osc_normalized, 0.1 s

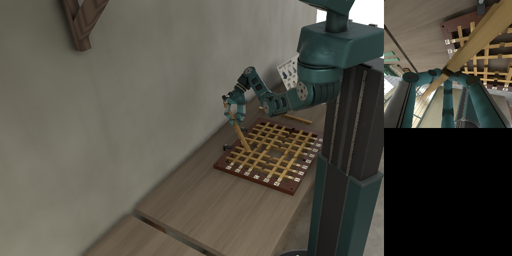R 116 -470 253, 26 35 -90, -95 27 -17, 7, tips 0 -23 152, 5 3 151, -5 3 151. Base. Camera 772 709 1072, -28 -80 -52, -91 40 -12

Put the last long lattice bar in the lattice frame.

[0.040, 0.007, -0.038, 0.012, 0.041, 0.014, 0.49, 0.000, 0.000, 0.000, 0.000, 0.000, 0.000, 0.000, 0.000, 0.000, 0.000, 0.000, 0.000]
